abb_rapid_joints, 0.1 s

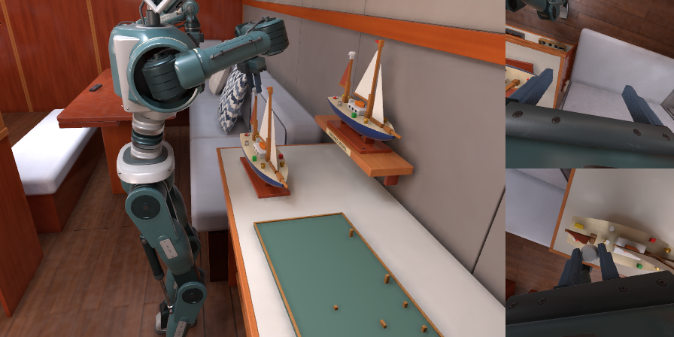R joints 107 -12 -93 84 94 -81 -114, 378 176 303, 22 10 -97, 50 -87 2, 26. L joints 89 123 -60 130 -69 111 -168, 174 458 360, 1 -1 -100, 0 100 -1, 110. Torso joints 484. Base. Camera 49 -1125 629, 22 87 -44, 97 -23 2
T_ROB_R: MoveAbsJ [106.6,-12.1,-93.1,83.7,93.5,-80.9,-113.9], vmax, fine, tool0;
T_ROB_R: g_MoveTo 26.4;
T_ROB_L: MoveAbsJ [88.5,122.6,-59.5,130.5,-68.8,110.8,-167.8], vmax, fine, tool0;
T_ROB_L: g_MoveTo 110.0;
Set_torso [483.9];
Set_base [0.0,0.0,0.0];

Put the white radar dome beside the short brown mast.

T_ROB_R: MoveAbsJ [106.2,-12.1,-93.4,83.6,93.2,-80.6,-113.9], vmax, fine, tool0;
T_ROB_R: g_MoveTo 0.2;
Set_base [0.0,-0.2,0.0];
